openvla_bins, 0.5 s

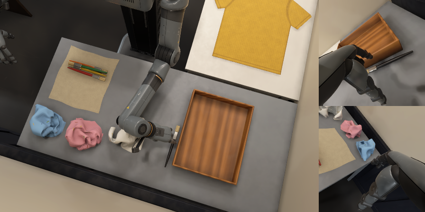R -648 -251 1037, 1 20 98, 13 97 -20, 96, tips 17 -13 122, 29 106 123, 6 107 125, -18 107 121. L 15 147 1078, 1 21 98, -99 -12 3, 71, tips 17 13 122, 29 -105 124, 6 -44 75, -13 -40 66. Base. Camera 1165, 0 -20 -98

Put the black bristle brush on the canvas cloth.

128 128 128 128 128 128 255 128 128 128 128 128 128 128 128 128 128 128 128 130 131 148 128 128 128 188 128 128 128 128 128 128 128 128 128 128 128 128 128 128 128
